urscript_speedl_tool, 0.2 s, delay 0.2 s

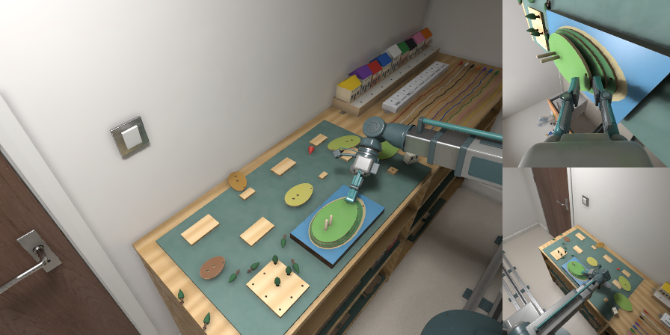R 261 791 696, -39 67 -63, 36 74 57, 22. Base. Camera 1696, -5 68 74, 100 7 0

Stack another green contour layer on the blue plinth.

speedl(in_tool([0.000, 0.006, -0.006, -0.11, 0.00, 0.00]), a=5)
rq_move(187)
set_base([0.000, 0.000, 0.00])
